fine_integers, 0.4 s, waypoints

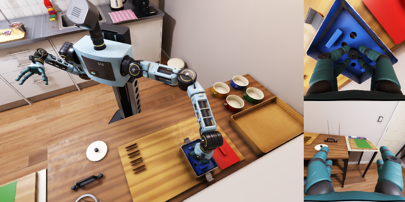R 306 -351 1092, 86 50 -14, 52 -83 19, 112, tips 19 -66 131, 19 66 131, -19 66 131, -19 -66 131. L 324 684 899, 0 0 -100, 8 100 0, 19, tips 18 17 131, 19 -17 131, -19 -17 131, -19 17 131. Base. Camera 646 543 1706, -57 -22 -79, -36 93 -1
30611,-35145,109156,-20743,-7851,-19071,11170,1858,-6584,13116,1857,6570,13121,-1857,6570,13121,-1857,-6569,13122,32363,68378,89888,1191,31373,-37,1863,1845,1734,13112,1857,-1749,13104,-1857,-1706,13089,-1857,1685,13135,0,0,0

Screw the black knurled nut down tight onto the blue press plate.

30612,-35160,109150,-20742,-7840,-19067,11170,1858,-6583,13117,1857,6567,13123,-1857,6567,13123,-1857,-6567,13123,32296,68313,89858,-14075,28137,-57,1847,1839,1768,13121,1857,-1738,13108,-1857,-1768,13108,-1857,1674,13139,-14,5,1
